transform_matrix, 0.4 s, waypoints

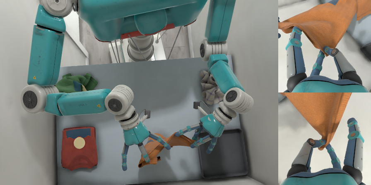R 569 -113 1198, 88 18 -43, 42 11 90, 0, tips 0 -5 121, 76 0 122, 0 9 123, -75 0 122. L 571 63 1112, 53 -71 -47, -61 8 -79, 0, tips 0 5 125, 76 0 122, 0 -6 128, -75 0 122. Base. Camera 456 -111 1932, -13 3 -99, 22 98 0
right matrix: -0.210 0.421 0.882 0.569 0.978 0.105 0.182 -0.113 -0.016 0.901 -0.434 1.198; gripper: 0.000; thumb: 0.000 -0.005 0.121; index: 0.076 0.000 0.122; middle: 0.000 0.009 0.123; ring: -0.075 0.000 0.122
left matrix: -0.597 -0.607 0.525 0.571 -0.701 0.076 -0.709 0.063 0.390 -0.791 -0.471 1.112; gripper: 0.000; thumb: 0.000 0.005 0.125; index: 0.076 0.000 0.122; middle: 0.000 -0.006 0.128; ring: -0.075 0.000 0.122
base: 0.000 0.000 0.000

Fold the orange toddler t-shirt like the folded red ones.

right matrix: -0.072 0.340 0.938 0.582 0.997 0.043 0.061 -0.138 -0.019 0.939 -0.342 1.210; thumb: 0.000 0.023 0.094; index: 0.076 0.000 0.121; middle: 0.000 -0.031 0.079
left matrix: -0.569 -0.461 0.681 0.594 -0.783 0.051 -0.620 0.055 0.251 -0.886 -0.390 1.153; gripper: 0.001; thumb: 0.000 -0.032 0.090; middle: 0.000 0.048 0.067
